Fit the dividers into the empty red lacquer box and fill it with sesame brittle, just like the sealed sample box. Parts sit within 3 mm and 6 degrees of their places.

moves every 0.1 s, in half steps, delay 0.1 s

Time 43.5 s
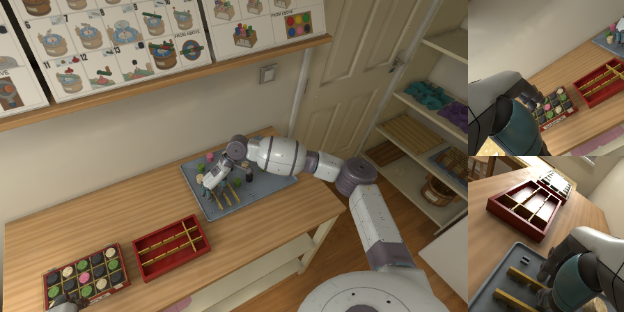C548 R482747413501600500412501453009t522543653i533573654m509572655e610696398 L421673273500600500548500413119t521514652i530370654m506370654e435659142

Rt499503500i500495500m500494500
R500500500t500504500i500495500
Rt500502499i500499499m500498498
R500500500t501509497i499497498m499496497
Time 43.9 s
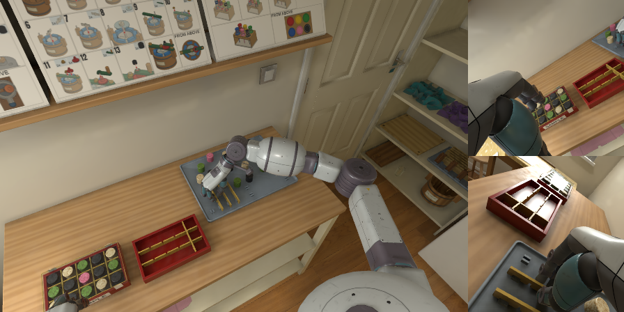C548 R482748413501600500412501452001t521545653i534567655m509567656e610696398 L421673273500600500548500413119t521514652i530370654m506370654e435659142

R502488501t502515494i499495497m499493495
R500472500t502517494i498493497m499491495e502480501
R499444497m499491496e499468502
R494426489499500502500t501514495e502464501
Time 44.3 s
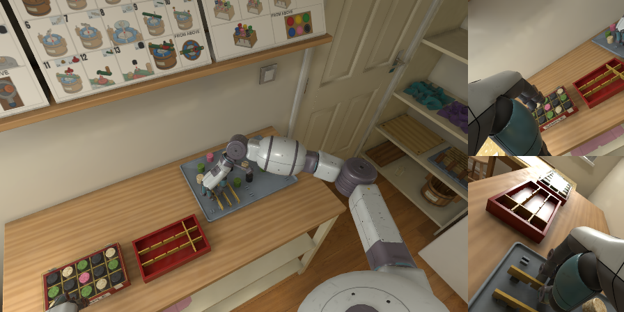C548 R482745413501600500412501453000t522548652i533567654m509567654e610695398 L421673273500600500548500413119t521514652i530370654m506370654e435659142

R476434461e491472500
R457462433499500502500e476482500
R442486413499500502500e465490500
R441496411e463494499
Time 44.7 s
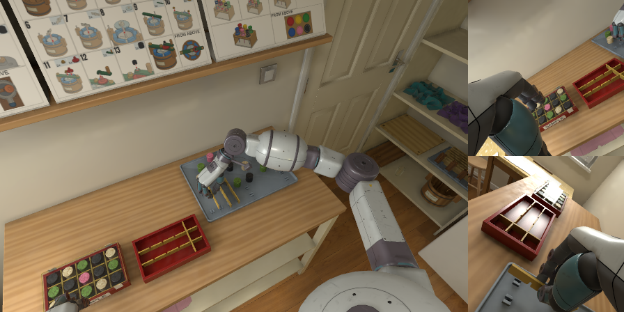C548 R478733406500600500412500453000t522547652i533567654m509566654e607689399 L422673273500600500548500413119t521514652i530370654m506370654e435659142

R442502409498500504500e459496499
R443500410e455496498
R443498410498500504500e453496497
R441498411498500504500e450494495
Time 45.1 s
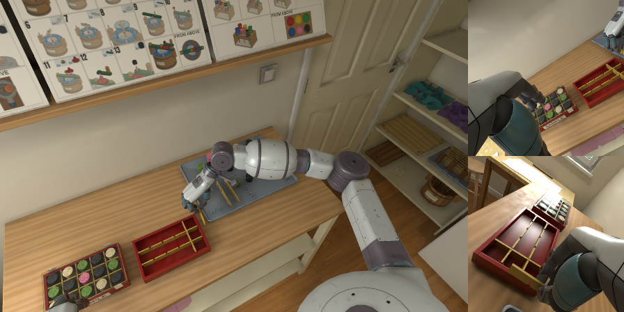C548 R465733387499600500412499453000t522547652i533567654m509566654e599687398 L421673273500600500548500413119t521514652i530370654m506370654e435659142

R441502411497500503500e446494494
R444502412e447494492
R452510425498500504500e453500493
R464518443
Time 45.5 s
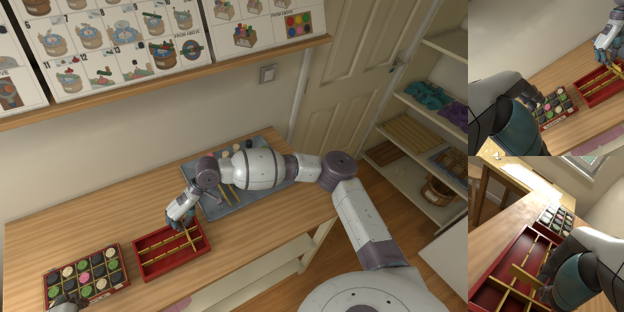C548 R453733369497600498412497453000t522547652i533567654m509566654e588686397 L421673273500600500548500413119t521514652i530370654m506370654e435659142

R479524467
R490522487
R499514497
R500506500499500502500
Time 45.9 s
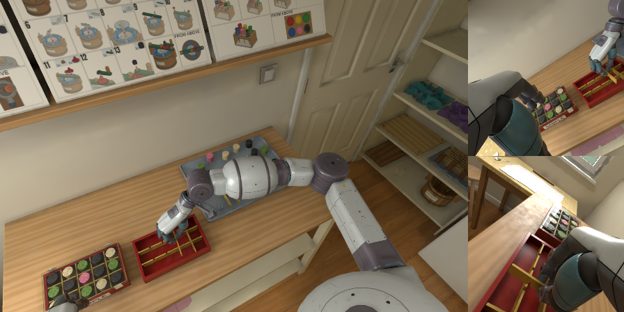C548 R448737361496600498412496453000t521547652i533567654m509566654e582687396 L421673273500600500548500413119t521514652i530370654m506370654e435660142

hold
hold
R502502501500498500500
R502506501501494503500
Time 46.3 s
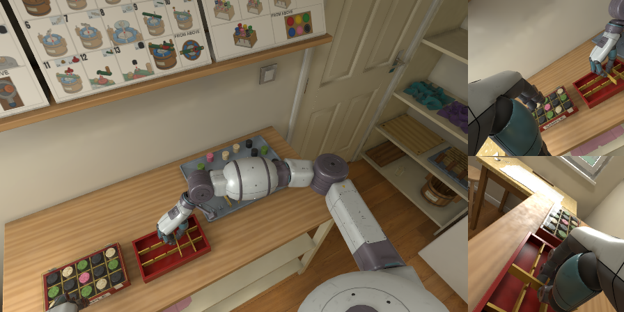C548 R448738361495600498412495453000t521547652i533567654m509566654e582688396 L421673273500600500548500413119t521514652i530370654m506370654e435660142

R501508503501492503500
R502508501
R500512500500496500500
R500518500
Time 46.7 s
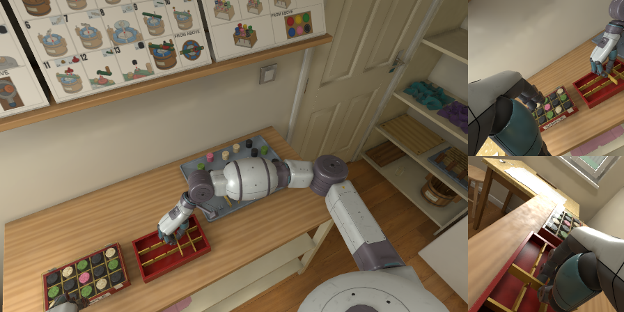C548 R448739361494600498414494450000t521547652i533567654m509566654e583690396 L421673273500600500548500413119t521514652i530370654m506370654e435660142

R500520500
R500518500
R500518500e498502499
R500516500
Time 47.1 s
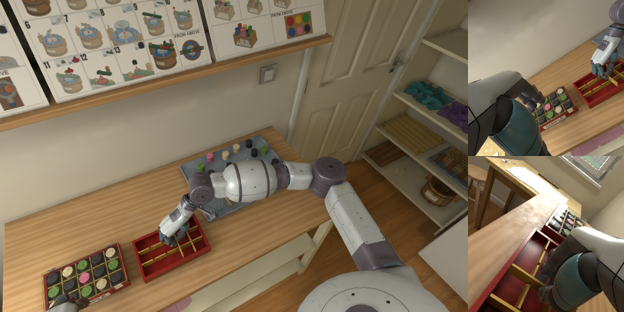C548 R448743361494600498414494449000t521547652i533567654m509566654e583693396 L421673273500600500548500413119t521514652i530370654m506370654e435660142

R500508500
hold
hold
R500506500
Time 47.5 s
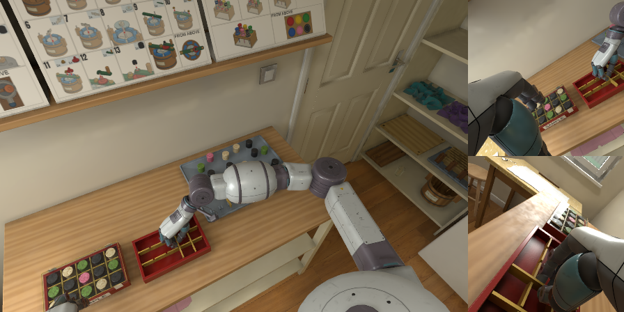C548 R448745361494600498414494449000t521547652i533567654m509566654e583693396 L421673273500600500548500413119t521514652i530370654m506370654e435659142

R500510500
R500512500
R498508499
R500504500
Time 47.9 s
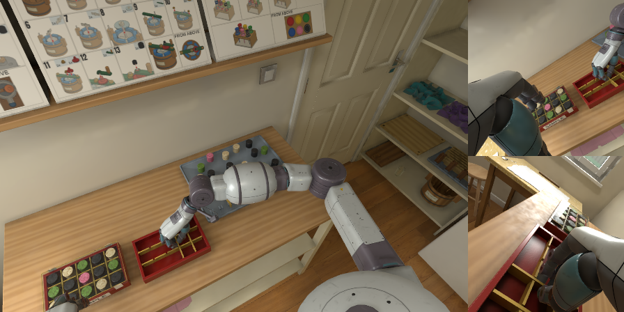C548 R448747361494600498414494449000t521548652i533567654m509566654e583694396 L421673273500600500548500413119t521514652i530370654m506370654e435659142

hold
hold
hold
R497504501499500497500
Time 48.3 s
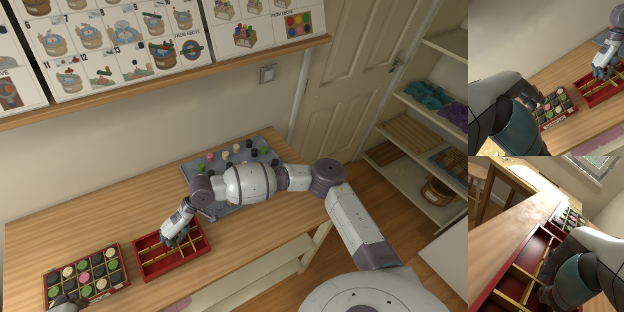C548 R448747361494600498414494449000t521548652i533567654m509566654e583694396 L421673273500600500548500413119t521514652i530370654m506370654e435659142

R497508503
hold
R499506502500502500500
Rt500514495i499493498
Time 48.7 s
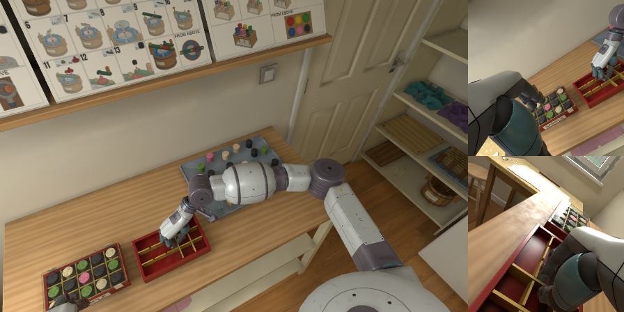C548 R448747361495600498414495449000t521548652i533567654m509566654e582694396 L421673273500600500548500413119t521514652i530370654m506370654e435659142

hold
hold
Rt500511497i499495498m500494497
Rt500504499i500498499m500498499
Rt500499500i500501500m500501500
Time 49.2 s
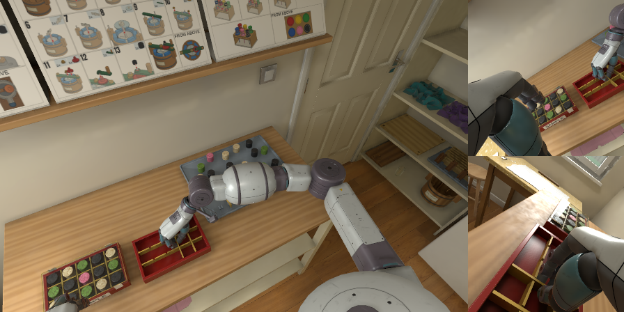C548 R448747361495600498414495449000t521547652i533567654m509566654e582694396 L421673273500600500548500413119t521514652i530370654m506370654e435659142

hold
R499502502i500501500m500501500
R499492502t500500499i500501500m500501500
R500478500t500497500i500503500m500503500
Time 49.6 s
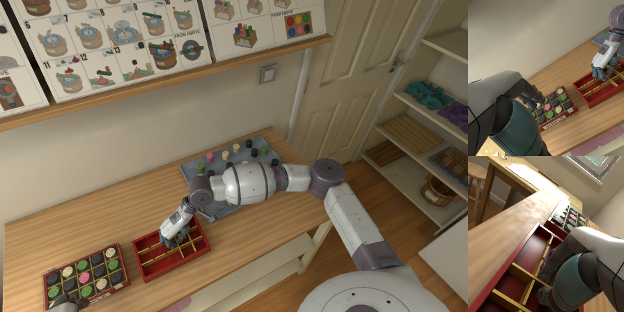C548 R448748361495600498414495449002t521545653i533569654m509568655e582694396 L421673273500600500548500413119t521514652i530370654m506370654e435659142

R501462503t500492500i500508500m499509500
R510440513501502498500t500492501m499512499e507462503
R522428529t500495501m500508500e522454505
R543446556502502496500t500499500m501502500e544468508
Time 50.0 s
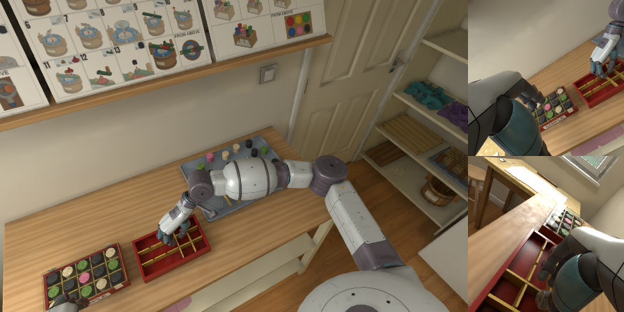C548 R449738363496600498413496450018t521538653i533576654m508577654e583691396 L421673273500600500548500413119t521514652i530370654m506370654e435659142

R561480581t500501500e557494510
R571500597502502496500e566506509
R573500597e567506507
R572500595502502496500e566504505
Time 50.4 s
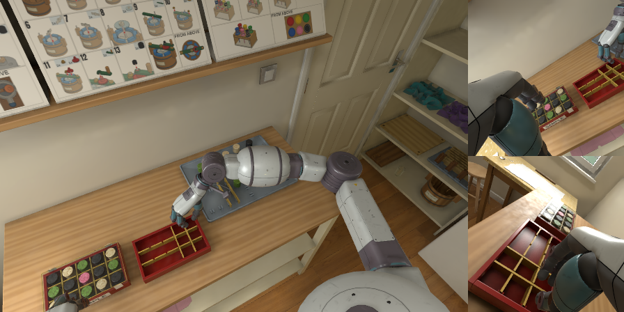C548 R461733379497600499413497451018t521539653i533577654m509578654e594687398 L421673273500600500548500413119t521514652i530370654m506370654e435659142

R571502592502502496500e557504503
R570500594502502495500e556500501
R570500594e550502500
R569500596502502496500e546502498
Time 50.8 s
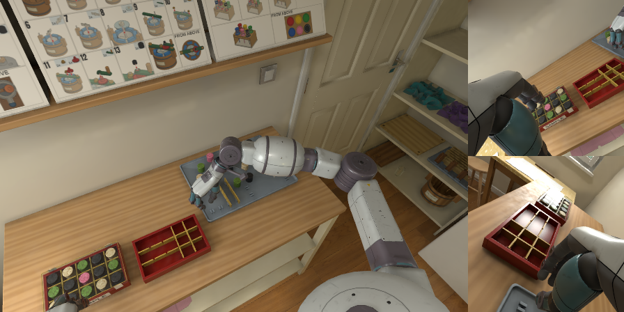C548 R476733398500600500412500452018t521539653i533577654m509577654e607688399 L421673273500600500548500413119t521514652i530370654m506370654e435659142

R568506593502502496500e538502499
R555524574502502496500
R539544552
R519548526
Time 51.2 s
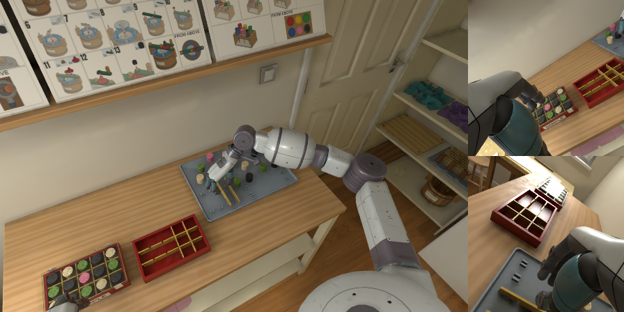C548 R489736415501600500412501453018t521539653i533577654m509577654e615689398 L421673273500600500548500413119t521514652i530370654m506370654e435659142

R506536511
R500518500
hold
hold
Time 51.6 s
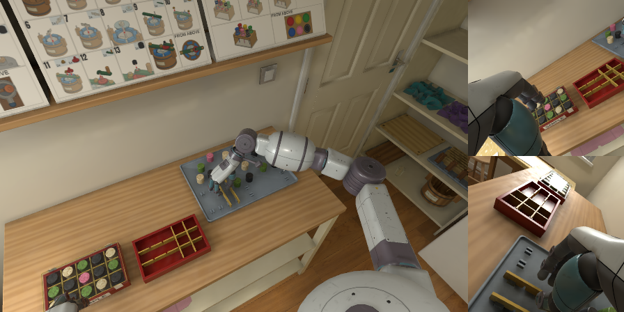C548 R491743418501600501412502453018t521539653i533577654m509577654e617694398 L421673273500600500548500413119t521514652i530370654m506370654e435659142

hold
R500514500t500501500i500499500m500498500
R501524498t500504500i500496500m500495500
R501530498e500508500
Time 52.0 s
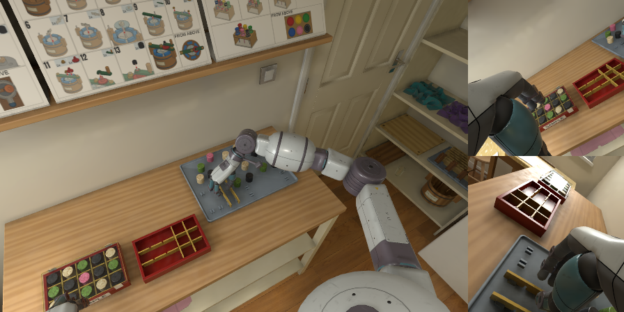C548 R491744418502600501412502453017t521539653i533576654m509577654e617694398 L421673273500600500548500413119t521514652i530370654m506370654e435659142

R500522500t500504500i500496500m500495500
R500512500t500504500i500496500m500495500
Ri500496500m500495500
Rt500503500i500495500m500495500
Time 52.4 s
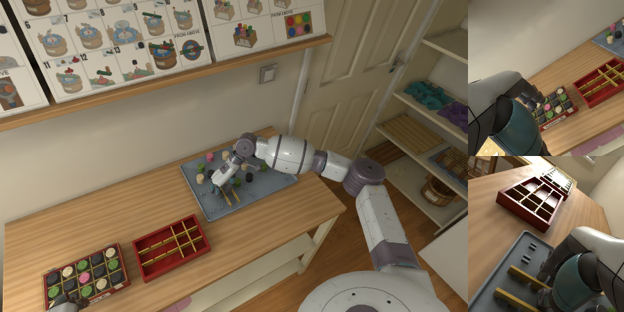C548 R491748417502600501412502453006t521544653i533571655m509570655e617695398 L421673273500600500548500413119t521514652i530370654m506370654e435659142

R500500500t500504500i500495500m500495500
Rt500499500i500495500m500499500
R500498500t500503499i500499499m499498499
R500486500t501510497i499497498m499495497
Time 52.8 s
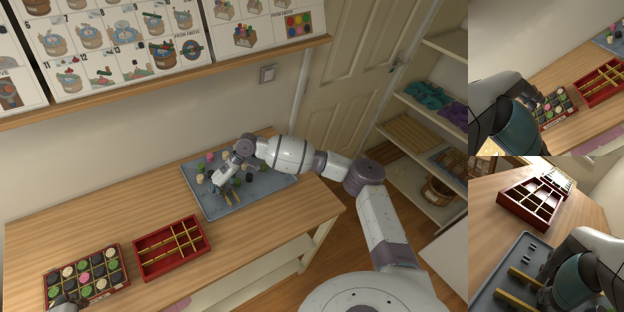C548 R491748417502600501412502453002t521545653i534567655m510567655e617695398 L421673273500600500548500413119t521514652i530370654m506370654e435659142

R498468499t502517494i499495497m499492496
R494438493499500502500t502517494i498494497m499492496
R486422481i498493498m499491496e495464502
R463438455497500501500i498492497e477466503
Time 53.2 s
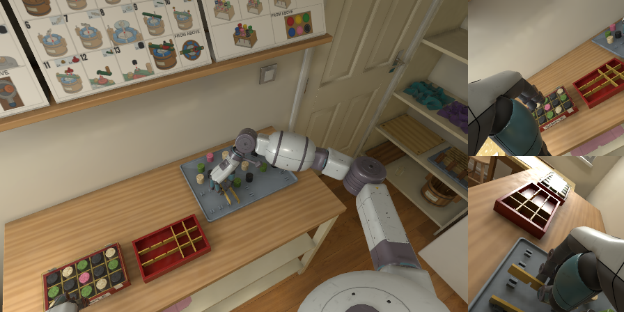C548 R490739417501600500412501453000t521548652i533568654m509567655e617693398 L421673273500600500548500413119t521514652i530370654m506370654e435659142

R439470430497500501500e462480503
R424494414e449494502
R423500412499500502500e447498501
R426500411498500504500e445496500
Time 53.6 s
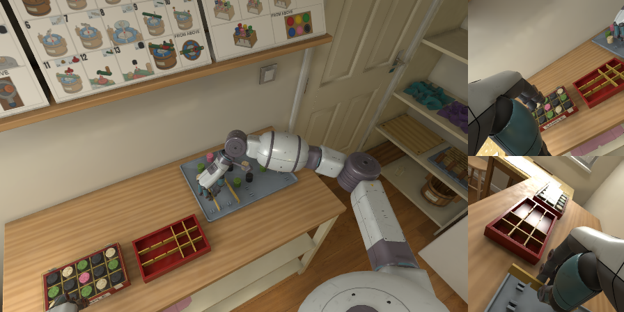C548 R478733402500600500412500453000t521548652i533567654m509566655e610688399 L421673273500600500548500413119t521514652i530370654m506370654e435659142

R427502412e446496498
R426498411498500504500e443494497
R426500411498500504500e439494495
R425500413e433496493
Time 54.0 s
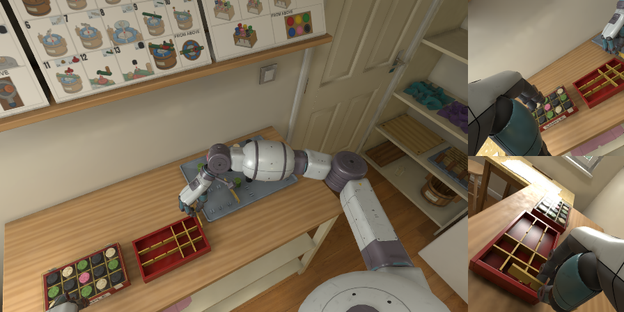C548 R462733384499600499412498453000t521548652i533567654m509566655e598687398 L421673273500600500548500413119t521514652i530370654m506370654e435659142

R425500413498500504500e432494490
R425498413e425494487
R427502413498500504500e426494485
R435510424e435500485
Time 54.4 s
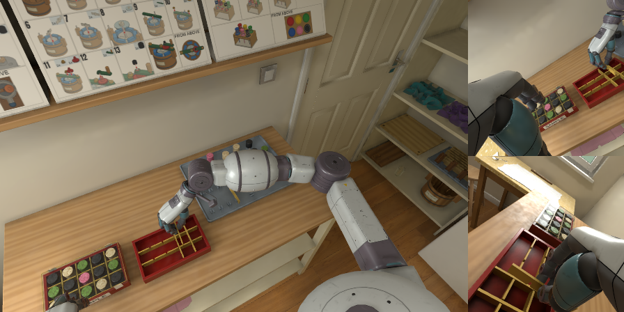C548 R447733367497600498412497453000t521548652i533567654m509566655e583685396 L421673273500600500548500413119t521514652i530370654m506370654e435659142

R448516438e447504486
R468522464e469510491
R488524484e493512497
R499516497
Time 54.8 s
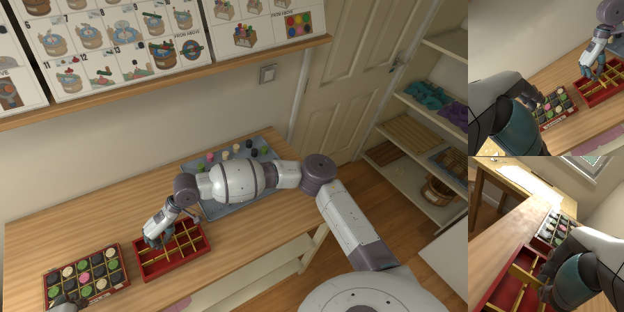C548 R437737356497600498412496453000t521548652i533567654m509566655e571686393 L421673273500600500548500413119t521514652i530370654m506370654e435659142

R502506501
R500502500499500502500
hold
hold
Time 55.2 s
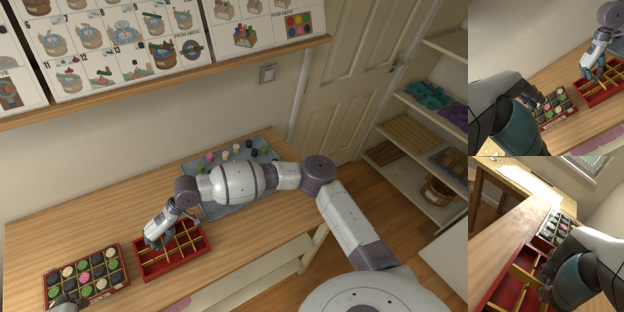C548 R437738355496600498412495453000t521548652i533567654m509566655e571687393 L421673273500600500548500413119t521514652i530370654m506370654e435659142

R502502501501498503500
R502504501503494503500t501515495
R502506501502492505500
R500506500500494504500
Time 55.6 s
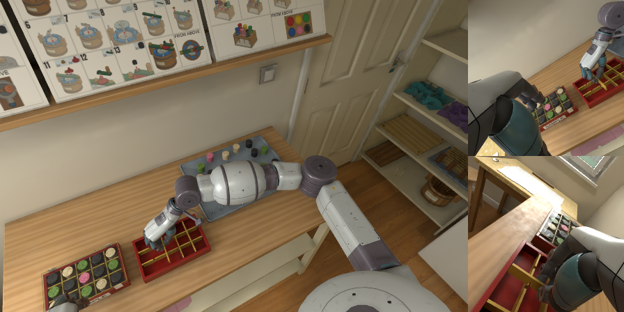C548 R437739356494600499413494451000t521548652i533567654m509566655e572688393 L421673273500600500548500413119t521514652i530370654m506370654e435659142

R500512500
R500518500500498500500
R500520500
R500520500
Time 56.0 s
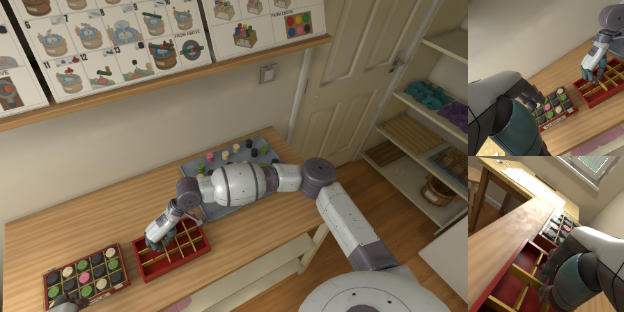C548 R437742356493600498414493449000t521548652i533567654m509566655e572691393 L421673273500600500548500413119t521514652i530370654m506370654e435659142

R500516500
R500514500
R500508500
hold
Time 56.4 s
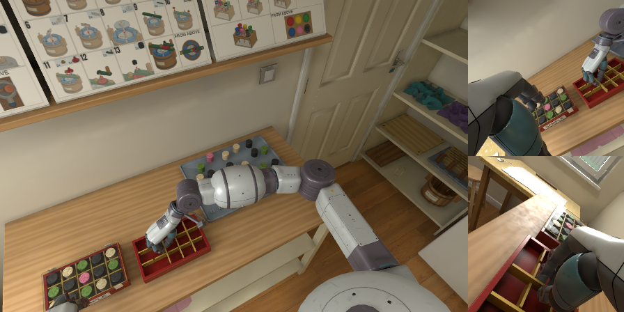C548 R437745356493600498414493449000t521548652i533567654m509566655e572693393 L421673273500600500548500413119t521514652i530370654m506370654e435659142

hold
R500500500
hold
R500506500
R502510501e504498502
R502510501
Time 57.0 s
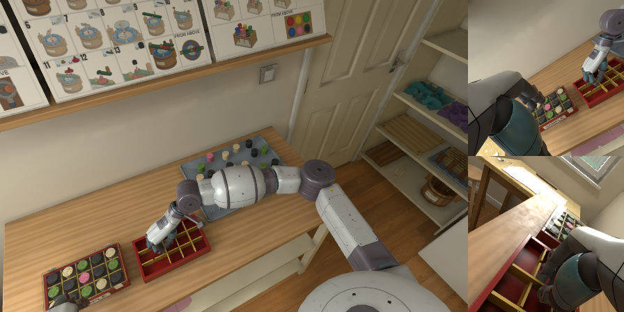C548 R437745356493600498414493449000t521548652i533567654m509566655e572693393 L421673273500600500548500413119t521514652i530370654m506370654e435659142

R500506500501500503500
hold
R500502500500500500500
hold
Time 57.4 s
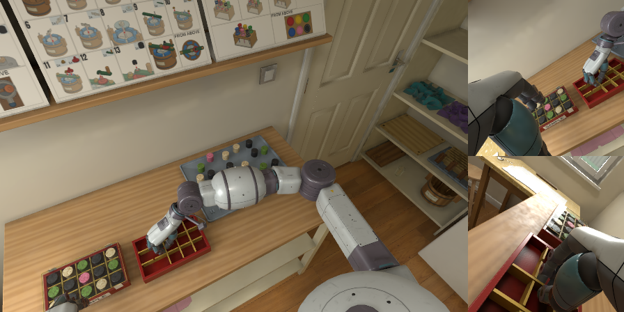C548 R437747356492600499414492449000t521548652i533567654m509566655e573693394 L421673273500600500548500413119t521514652i530370654m506370654e435659142

Rt500514495m499491495
Rt500511496i499494498m499493496
Rt500504499i500498499m500498499
Rt501500500i500501500m500501500
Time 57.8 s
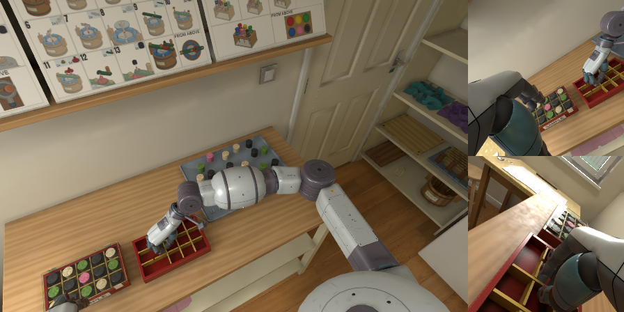C548 R437747356492600499414493449000t521547652i533567654m509566654e573693394 L421673273500600500548500413119t521514652i530370654m506370654e435659142

Rt500499500
Ri500501500m500501500
R500498500t500499500i500501500m500501500
R500492500t500497500i500503500m500503500
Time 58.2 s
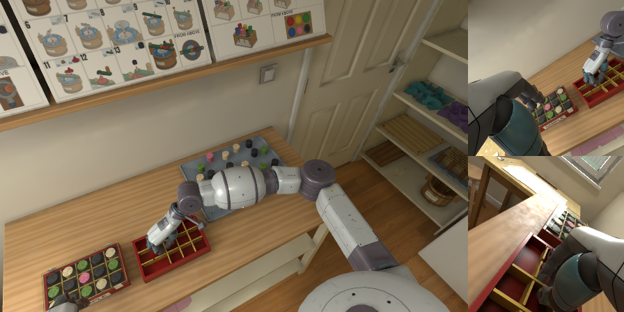C548 R437747356492600499414493449003t521545653i533569654m509568655e573693394 L421673273500600500548500413119t521514652i530370654m506370654e435659142

R500480500t500493500i500507500m500509500
R502466501t500493500i500507500m500509500
R511446509501502498500t500496500
R526432520m500502500e521458507
